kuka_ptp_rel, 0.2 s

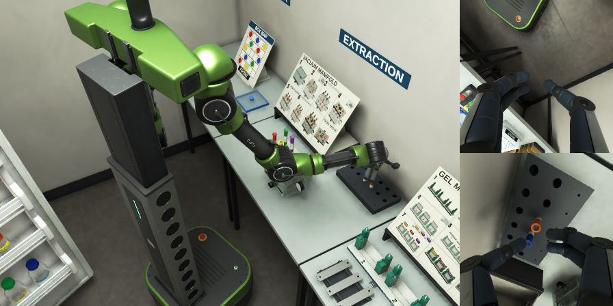R joints 36 26 68 37 -64 124, 615 -523 908, 12 3 -99, -97 -20 -12, 28, tips 0 -23 130, 12 22 130, -12 22 130. L joints 58 -16 128 -28 -95 -125, 203 481 946, 7 -12 -99, -50 86 -14, 22, tips 0 20 146, 12 -19 146, -12 -18 146. Torso joints 713. Base. Camera -482 -950 2148, 45 54 -71, 72 -69 -7

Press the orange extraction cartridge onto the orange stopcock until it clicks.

R: PTP_REL {A1 0.04, A2 0.42, A3 -0.85, A4 0.09, A5 0.26, A6 0.21}
L: GRIP(22.3)
